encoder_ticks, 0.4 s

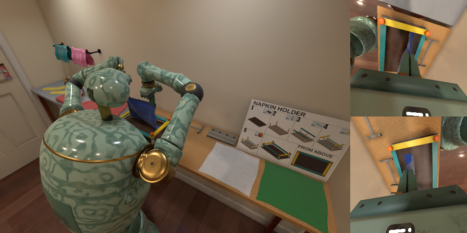R joints 135 1 -89 85 148 -115 31, 480 62 227, 14 0 -99, -99 -1 -14, 2. L joints 127 59 -78 114 156 -134 20, 478 267 230, 14 -4 -99, 99 2 14, 2. Torso joints 173. Base. Camera -130 -466 687, 70 43 -57, 52 -85 0
3586,2063,1038,3011,3734,743,2405,2,3496,2715,1158,3347,3823,529,2270,2,173,0,0,2048

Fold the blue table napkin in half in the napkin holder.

3612,2046,1038,2934,3750,698,2369,3,3504,2683,1172,3277,3808,521,2244,0,173,0,0,2048
